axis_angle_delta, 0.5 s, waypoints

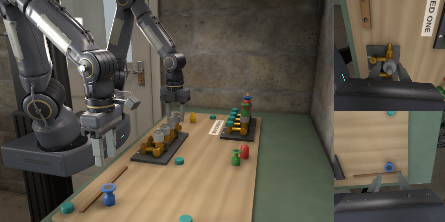R 348 -336 145, 0 0 -100, 1 -100 0, 46. L 372 152 99, 0 0 -100, 100 -7 0, 45. Base. Camera 715 -909 447, -32 91 -27, 94 33 -3

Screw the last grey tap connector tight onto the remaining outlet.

right position: 0.0 0.0 0.0
left position: 0.0 0.0 -0.1; rotation: 0.00 0.00 1.00 64.8
base: 0.0 0.0 0.0
